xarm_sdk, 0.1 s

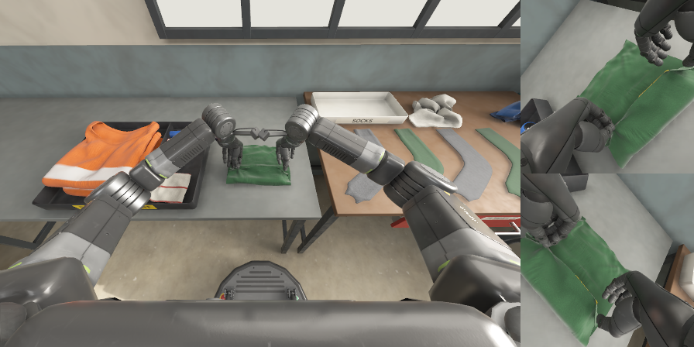R 497 -86 45, -32 -6 -95, 92 20 -32, 28, tips 15 25 124, 21 69 126, 4 69 125, -12 69 122, -28 71 109. L 493 95 38, -39 8 -92, -90 18 40, 0, tips 16 -52 119, 22 -56 126, 4 -49 123, -13 -48 122, -28 -50 109. Base. Head 0 52. Camera 92 0 561, 57 0 -82, 0 -100 0
right.set_servo_cartesian([497.1, -86.0, 45.0, -161.2, -0.3, 102.2])
right.set_gripper_position(251)
right.move_thumb(14.8, 25.3, 124.5)
right.move_index(21.3, 68.8, 125.8)
right.move_middle(4.2, 68.6, 125.1)
right.move_ring(-12.3, 69.0, 121.8)
right.move_little(-27.9, 70.8, 109.2)
left.set_servo_cartesian([493.0, 94.7, 37.9, 156.3, 0.1, -101.6])
left.set_gripper_position(0)
left.move_thumb(16.4, -52.5, 119.1)
left.move_index(21.9, -56.0, 125.6)
left.move_middle(4.4, -48.7, 123.4)
left.move_ring(-12.5, -48.4, 121.9)
left.move_little(-27.5, -49.7, 109.4)
base.move(0.0, 0.0, 0.0)
head.move(0.1, 52.0)

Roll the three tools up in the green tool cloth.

right.set_servo_cartesian([500.4, -86.1, 50.8, -162.6, 0.0, 102.2])
right.set_gripper_position(252)
right.move_thumb(14.7, 25.4, 124.5)
right.move_index(21.3, 68.7, 125.8)
right.move_middle(4.2, 69.0, 125.8)
right.move_ring(-12.2, 69.0, 122.0)
right.move_little(-27.8, 70.9, 109.2)
left.set_servo_cartesian([491.1, 94.6, 36.7, 157.2, 0.3, -101.6])
left.move_thumb(21.2, -80.2, 99.8)
left.move_index(19.6, -30.5, 112.9)
left.move_middle(4.9, -40.7, 118.8)
left.move_ring(-12.5, -49.1, 121.9)
left.move_little(-27.4, -49.7, 109.4)
base.move(-0.1, 0.0, 0.0)
